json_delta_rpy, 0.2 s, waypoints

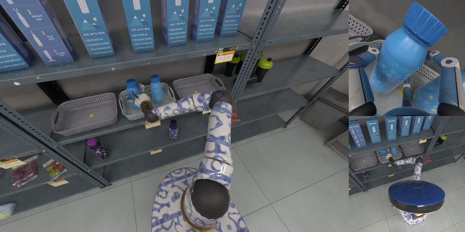R 710 137 481, 97 18 -14, 18 -98 2, 91, tips 0 -65 146, 36 25 147, -44 25 147. Base. Camera 14 126 1016, 62 -21 -75, -32 -95 0

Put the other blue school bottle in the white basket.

{"arm": {"position": {"x": -3.9, "y": -0.3, "z": 4.3}, "grip": 0.67, "thumb": {"thumb_x": 0.0, "thumb_y": -2.0, "thumb_z": 0.0}, "index": {"index_x": 3.0, "index_y": 0.0, "index_z": 0.0}, "middle": {"middle_x": -2.5, "middle_y": 1.1, "middle_z": 0.0}}}
